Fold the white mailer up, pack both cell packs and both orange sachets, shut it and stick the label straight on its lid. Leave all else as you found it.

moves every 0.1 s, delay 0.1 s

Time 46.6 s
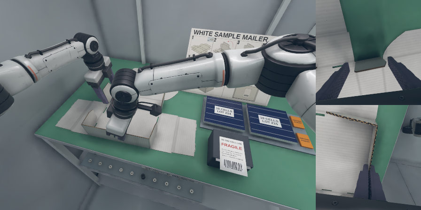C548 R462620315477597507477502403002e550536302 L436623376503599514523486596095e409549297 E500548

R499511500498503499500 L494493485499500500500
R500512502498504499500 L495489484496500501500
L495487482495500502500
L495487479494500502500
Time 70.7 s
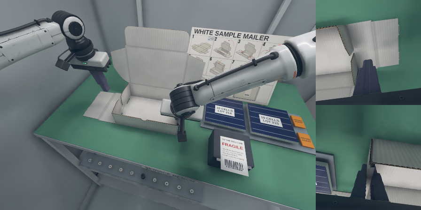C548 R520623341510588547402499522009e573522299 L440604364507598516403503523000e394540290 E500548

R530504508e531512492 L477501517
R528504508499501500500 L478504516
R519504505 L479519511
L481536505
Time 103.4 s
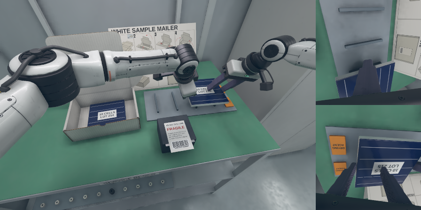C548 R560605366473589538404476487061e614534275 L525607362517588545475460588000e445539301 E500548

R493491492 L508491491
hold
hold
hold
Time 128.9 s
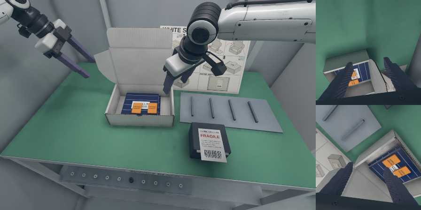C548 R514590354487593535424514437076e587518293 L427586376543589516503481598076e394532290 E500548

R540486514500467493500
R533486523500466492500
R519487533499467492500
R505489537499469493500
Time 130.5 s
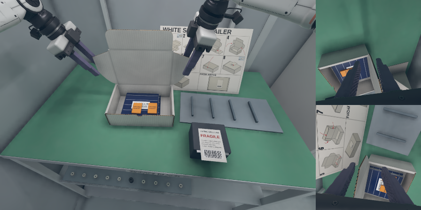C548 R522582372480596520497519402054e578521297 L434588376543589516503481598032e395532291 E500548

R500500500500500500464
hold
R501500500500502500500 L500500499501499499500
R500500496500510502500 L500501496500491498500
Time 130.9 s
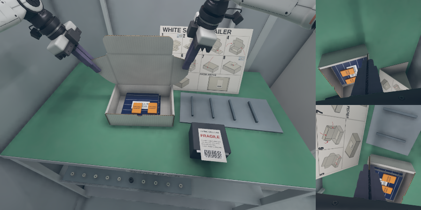C548 R522582372480596519497519402002e578522297 L435588376543589516503481598002e395532291 E500548

R499501492501519503500 L501502491500482496500
R497502489501525505500 L501503487500475495500
R496502488500529506500 L503503485500471494500
R494502487499532506500e507489494 L506503484499468494500
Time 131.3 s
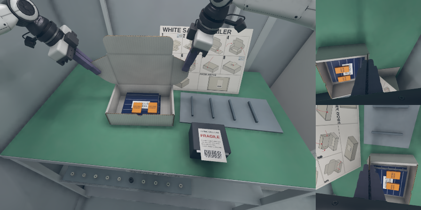C548 R522583368481594527466520408002e585520294 L435589372541586530472480594002e380533279 E500548

R493502487499534507500e501487496 L508503484498467493500
R491502489499534507500 L511503486498467493500e490491487
R490502490499533506500 L512503487499467493500e496489493
R488501492499533506500 L514503489499468493500
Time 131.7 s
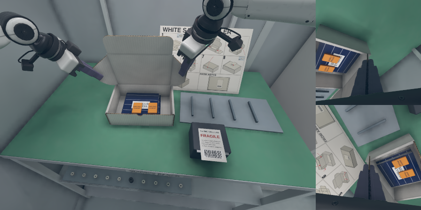C548 R518584363487593535424514436002e585515293 L439590365530582548428486568002e375529272 E500548

R487501493499534506500 L515502490499468493500
R487501495500533506500 L515502493499468493500
R487501496500531506500 L515502495499470494500
R488500498500527505500e476493505 L514501498499474494500
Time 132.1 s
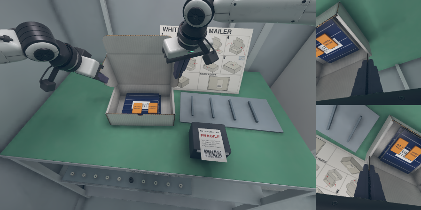C548 R513584360496592539403506476002e579512294 L445590362514580558405495530002e378527275 E500548

R490500499500522504500e480493503 L512502498500478495500
R493503496505515503500 L508504496504486496500
R497507492510508501500 L504508494509493498500
R499510488514503499500 L501511491513497499500
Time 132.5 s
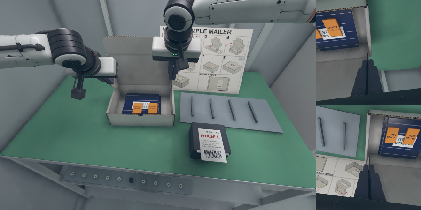C548 R509586359503589545401498511002e572510295 L449592360499577564400502496002e384528282 E500548

R500512486516500499500 L499514490515499499500
R500514486517499498500 L499516490516501500500
R500515488517499498500 L498516491516502500500e495522496
R500514490515499498500 L498515492515502501500
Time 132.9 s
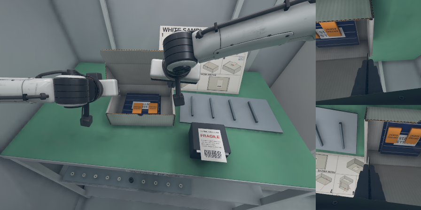C548 R508590354504577563401497510002e573509294 L450596357499561579400504496002e381535280 E500548

R501512492512499498500 L499513494512502501500
R500507496506499499500e492503503 L500508497506501500500
R500502499
R500500500499500499500
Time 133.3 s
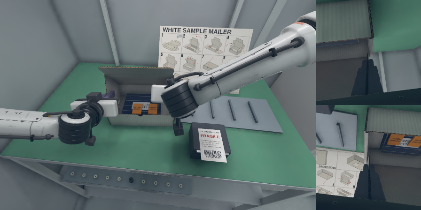C548 R509596350503564577400497507002e570512296 L449601354501544590400503499002e380543279 E500548

hold
R499500500500500500520
L500502499
hold
hold
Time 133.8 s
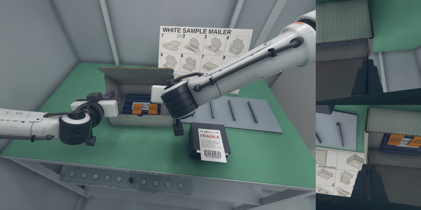C548 R509596350503564577400497507019e569512296 L449601354501545590400503499002e380543279 E500548

R501500497496500500500
R502495481481500501500e523503495
R504488467467497501500e543514493
R518485476478483500500e561520484
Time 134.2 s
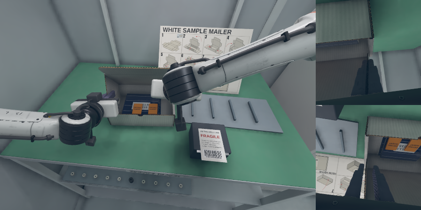C548 R509593343502582558400498506022e579514295 L449601354501544590400503499002e381543279 E500548

R534485494497470500540e575515468
R537482505506466501540e574509456
R529475512507465501540
R514469520507467500540
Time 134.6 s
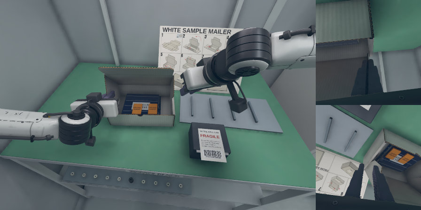C548 R523584343474581553409498458032e609519278 L449601354501545590400503499002e380543279 E500548

R501465527507469500534
R493463529507469500500
R490463528508468500500
R478469521509467500500e486515519
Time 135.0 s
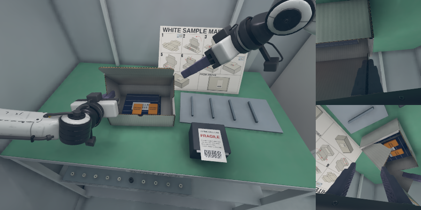C548 R522570354453576545434503425065e612520275 L449601354501545590400503499002e380543279 E500548

R460480510509466501500e476516527
R448490501508465500500e467511530
R443494496509465500500
R452499492507473501500
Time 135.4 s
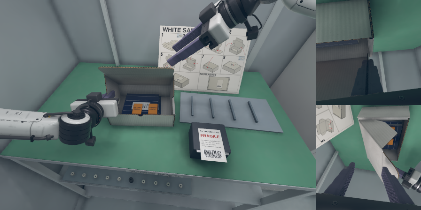C548 R501561357432571520487515402066e597527289 L449601354501544590400503499002e380543279 E500548

R469505490504488501500
R482509489
R487513487
R488517486 L500502500499500500500
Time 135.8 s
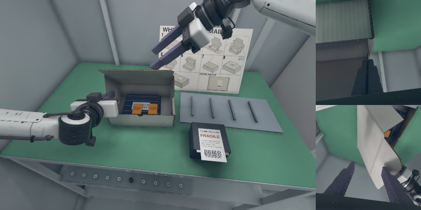C548 R491564352430570515497518402066e593529292 L449601354501544590400504499002e380544279 E500548

R487523487e501504500 L500501501
R487528491
R488530496
R489529501500500500500
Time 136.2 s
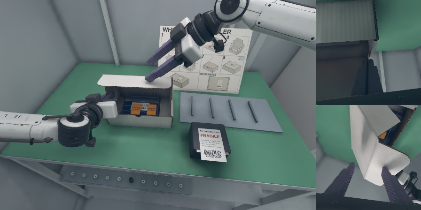C548 R486573349430570514497518402066e593532293 L449601354502543590400506499002e380544279 E500548

R491528505
R497524508
R500514507
R499501502
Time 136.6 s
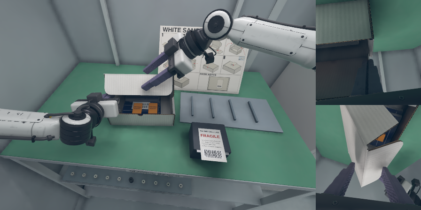C548 R484581350429569513498517401067e590536294 L449601355500544590400503498002e381544280 E500548

R496487496
R494481495e499486500
R495484498e498486500
R497490500 L500501500499501499520
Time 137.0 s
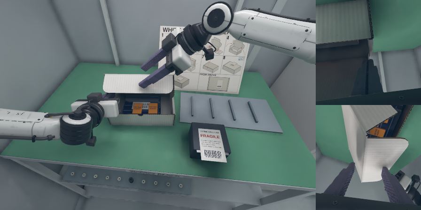C548 R482576348430570514498518402067e590534294 L449601355500544590400503499002e381544280 E500548

R499495501
hold
hold
hold
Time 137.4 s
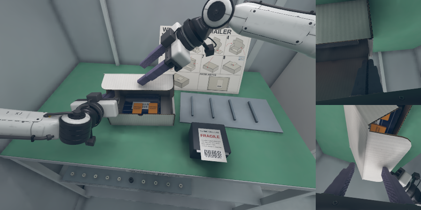C548 R481573348430570514498518402067e589531294 L449601354501545589400503499022e380543279 E500548

L500500500
L500501493492500500500
L501504479478500500500e496477498
L501504468469500500500e497469497
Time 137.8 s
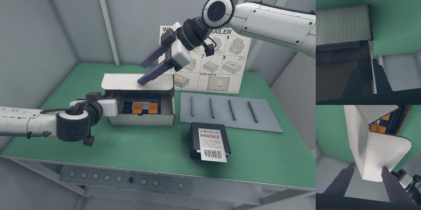C548 R481574348430570514498518402067e589531294 L449602350501558581400503499022e379539278 E500548

L486501476473502499500e487472484
L464498495481503499500
R499501500 L460495517486503498500
L472492535487503498500
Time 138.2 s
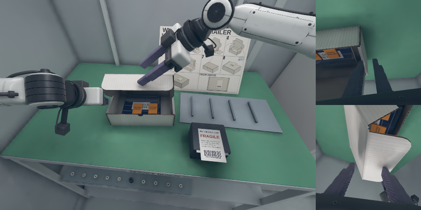C548 R482574349430570515497518402066e590532294 L438602347505581559400505501022e373531270 E500548

R498506496 L486491547488503498500
R497512491 L497491551488503498540
R497515488 L507493549488503499540
R498516488 L517496546489503499540
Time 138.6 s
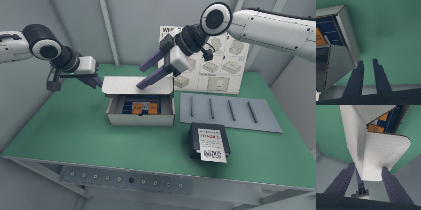C548 R481577346430570514497518402066e590532294 L435598366509589544400508504022e379528277 E500548

R499512492 L529501538492503499540e550501537
R500506497 L540506528496501500540
L546510521499500501540
R500500500 L549515515500500501538
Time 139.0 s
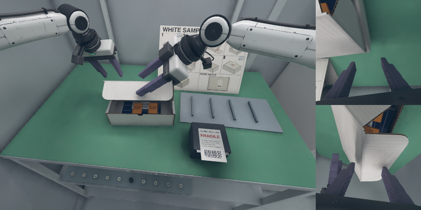C548 R480580343430570514497518402066e591534293 L449598382512593534401511506062e400528293 E500548

L549519510
L548523504e538510511
R500504498 L535525501
R500512495 L515524502
